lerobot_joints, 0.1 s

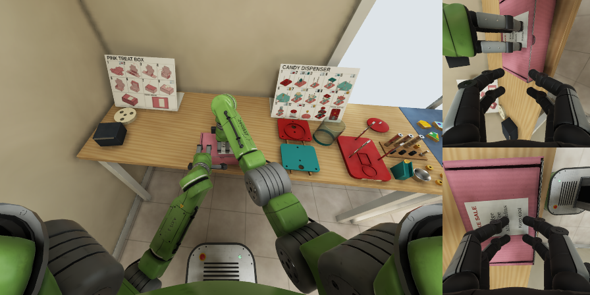R joints -21 14 62 24 43 -124 -114, 567 -9 950, 0 0 -100, -100 2 0, 22, tips 18 -19 147, 18 19 147, -18 19 146, -18 -19 147. L joints -32 -29 31 118 1 -87 53, 486 68 1000, 79 -1 -62, -62 1 -79, 40, tips 18 28 147, 18 -28 147, -18 -28 147, -18 28 147. Torso joints 767. Base. Head 0 55. Camera 105 1 1603, 57 0 -82, 0 -100 0
{"right_j1.pos": -21.1, "right_j2.pos": 14.4, "right_j3.pos": 61.5, "right_j4.pos": 24.0, "right_j5.pos": 43.4, "right_j6.pos": -124.3, "right_j7.pos": -114.0, "right_grip.pos": 17, "right_thumb_x.pos": 18.4, "right_thumb_y.pos": -19.1, "right_thumb_z.pos": 146.9, "right_index_x.pos": 18.4, "right_index_y.pos": 18.7, "right_index_z.pos": 146.5, "right_middle_x.pos": -18.4, "right_middle_y.pos": 18.7, "right_middle_z.pos": 146.5, "right_ring_x.pos": -18.4, "right_ring_y.pos": -19.1, "right_ring_z.pos": 146.7, "left_j1.pos": -31.6, "left_j2.pos": -29.2, "left_j3.pos": 30.6, "left_j4.pos": 117.6, "left_j5.pos": 0.5, "left_j6.pos": -86.9, "left_j7.pos": 53.1, "left_grip.pos": 32, "left_thumb_x.pos": 18.2, "left_thumb_y.pos": 28.0, "left_thumb_z.pos": 146.7, "left_index_x.pos": 18.4, "left_index_y.pos": -27.8, "left_index_z.pos": 147.0, "left_middle_x.pos": -18.4, "left_middle_y.pos": -28.1, "left_middle_z.pos": 147.0, "left_ring_x.pos": -18.4, "left_ring_y.pos": 27.8, "left_ring_z.pos": 146.8, "t1.pos": 767.2, "forward.pos": 0.0, "left.pos": 0.0, "turn_left.pos": 0.0, "pan.pos": 0.0, "tilt.pos": 54.9}

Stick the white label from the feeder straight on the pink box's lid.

{"right_j1.pos": -21.7, "right_j2.pos": 8.9, "right_j3.pos": 67.0, "right_j4.pos": 27.7, "right_j5.pos": 42.2, "right_j6.pos": -125.3, "right_j7.pos": -113.3, "right_grip.pos": 20, "right_thumb_x.pos": 18.4, "right_thumb_y.pos": -21.1, "right_thumb_z.pos": 146.9, "right_index_x.pos": 18.4, "right_index_y.pos": 21.7, "right_index_z.pos": 146.5, "right_middle_x.pos": -18.4, "right_middle_y.pos": 21.7, "right_middle_z.pos": 146.5, "right_ring_x.pos": -18.4, "right_ring_y.pos": -21.2, "right_ring_z.pos": 146.7, "left_j1.pos": -27.2, "left_j2.pos": -30.5, "left_j3.pos": 31.0, "left_j4.pos": 119.4, "left_j5.pos": 3.0, "left_j6.pos": -85.3, "left_j7.pos": 48.6, "left_grip.pos": 34, "left_thumb_x.pos": 18.2, "left_thumb_y.pos": 30.0, "left_thumb_z.pos": 146.7, "left_index_x.pos": 18.4, "left_index_y.pos": -29.8, "left_index_z.pos": 147.0, "left_middle_x.pos": -18.4, "left_middle_y.pos": -30.1, "left_middle_z.pos": 147.0, "left_ring_x.pos": -18.4, "left_ring_y.pos": 29.8, "left_ring_z.pos": 146.8, "t1.pos": 767.3, "forward.pos": 0.1, "left.pos": 0.1, "turn_left.pos": 0.0, "pan.pos": 0.0, "tilt.pos": 54.9}
